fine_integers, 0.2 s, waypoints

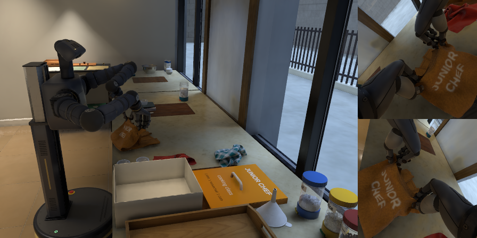R 440 -139 116, -3 -5 -100, 51 86 -6, 1, tips 15 37 125, 20 54 126, 4 53 126, -13 48 122, -28 49 109. L 376 -13 117, -5 1 -100, -99 9 5, 2, tips 15 -30 124, 20 -48 125, 4 -47 126, -13 -47 122, -27 -49 109. Base. Camera 466 -1576 707, 12 93 -35, 99 -13 1
43967,-13931,11619,-8299,-30142,845,134,1490,3724,12536,2049,5425,12650,397,5293,12628,-1281,4750,12158,-2762,4915,10903,37641,-1271,11667,20910,-22991,-653,241,1543,-3023,12392,2043,-4822,12494,401,-4706,12577,-1297,-4687,12156,-2719,-4862,10923,0,0,0

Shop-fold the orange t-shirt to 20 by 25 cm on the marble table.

45287,-13303,10090,-8440,-30119,783,0,1706,5634,11868,1981,4223,12201,449,4771,12353,-1277,4778,12177,-2754,4987,10874,38933,-610,10244,21012,-22955,-594,0,1659,-4395,11996,2012,-4002,12131,431,-4314,12344,-1296,-4675,12152,-2712,-4858,10923,0,0,0
